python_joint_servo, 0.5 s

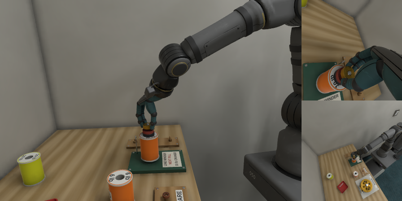R joints -6 4 -14 112 -37 45 72, 468 -124 130, -1 2 -100, 54 -84 -2, 23, tips 12 23 104, 20 58 105, 5 59 105. Torso joints 506. Base. Camera 520 452 366, -11 -96 -27, -99 13 -6
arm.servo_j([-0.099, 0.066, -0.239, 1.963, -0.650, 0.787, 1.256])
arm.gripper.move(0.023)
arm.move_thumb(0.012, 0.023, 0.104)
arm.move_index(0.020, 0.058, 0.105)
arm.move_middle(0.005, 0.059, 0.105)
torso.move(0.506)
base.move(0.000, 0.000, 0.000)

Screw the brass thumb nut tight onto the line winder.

arm.servo_j([-0.134, 0.540, -0.294, 1.345, -0.403, 1.621, 2.148])
arm.gripper.move(0.008)
arm.move_thumb(0.015, 0.034, 0.101)
arm.move_index(0.019, 0.050, 0.103)
arm.move_middle(0.005, 0.050, 0.103)
